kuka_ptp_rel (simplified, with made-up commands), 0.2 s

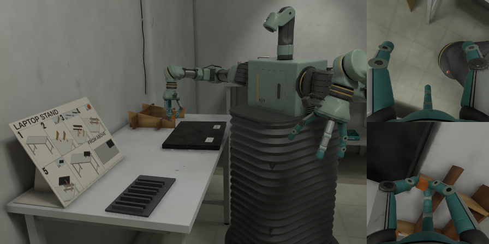R joints 111 108 -103 111 128 -110 84, 274 -563 819, 14 11 -98, 70 -71 2, 10, tips 0 -29 145, 5 2 146, -4 2 146. L joints 94 98 -70 138 -111 105 -70, 305 389 920, 31 -15 -94, 16 -97 20, 142, tips 0 82 147, 70 -41 147, -71 -41 146. Torso joints 223. Base. Camera 1040 931 1245, -47 -84 -27, -86 50 -5

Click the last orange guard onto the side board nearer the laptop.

R: PTP_REL {A1 0.16, A2 0.32, A3 -1.77, A4 0.00, A5 -1.70, A6 2.05, A7 -1.37}
R: GRIP(45.3)
